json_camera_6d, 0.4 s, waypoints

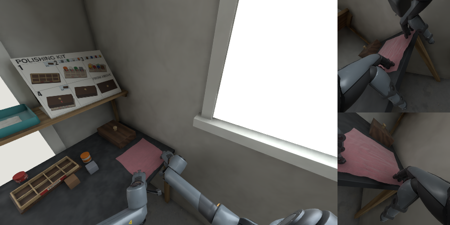R -20 334 819, -5 74 67, -39 -63 67, 96, tips 17 -13 122, 29 104 124, 6 107 125, -18 107 121. L -144 404 701, -6 78 63, 22 62 -75, 96, tips 16 13 122, 29 -104 124, 6 -108 124, -18 -107 121. Base. Head -25 32. Camera 722, 0 -85 -53
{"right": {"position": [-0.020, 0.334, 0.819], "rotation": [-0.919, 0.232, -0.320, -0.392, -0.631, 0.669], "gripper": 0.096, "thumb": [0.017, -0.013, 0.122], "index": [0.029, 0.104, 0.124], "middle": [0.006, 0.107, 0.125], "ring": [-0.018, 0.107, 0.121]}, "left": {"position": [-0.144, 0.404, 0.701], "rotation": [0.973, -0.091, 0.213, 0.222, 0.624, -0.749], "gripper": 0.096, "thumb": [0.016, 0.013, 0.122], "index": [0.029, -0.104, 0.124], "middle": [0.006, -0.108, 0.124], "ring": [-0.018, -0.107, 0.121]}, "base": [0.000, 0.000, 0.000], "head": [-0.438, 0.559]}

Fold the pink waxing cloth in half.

{"right": {"position": [-0.017, 0.347, 0.811], "rotation": [-0.918, 0.231, -0.321, -0.394, -0.609, 0.689], "gripper": 0.087, "thumb": [0.017, -0.013, 0.122], "index": [0.029, 0.102, 0.124], "middle": [0.006, 0.096, 0.126], "ring": [-0.018, 0.107, 0.121]}, "left": {"position": [-0.143, 0.417, 0.694], "rotation": [0.972, -0.089, 0.215, 0.225, 0.602, -0.766], "gripper": 0.089, "thumb": [0.017, 0.013, 0.122], "index": [0.029, -0.105, 0.124], "middle": [0.006, -0.096, 0.126], "ring": [-0.018, -0.107, 0.121]}, "base": [0.000, 0.000, 0.000], "head": [-0.438, 0.559]}
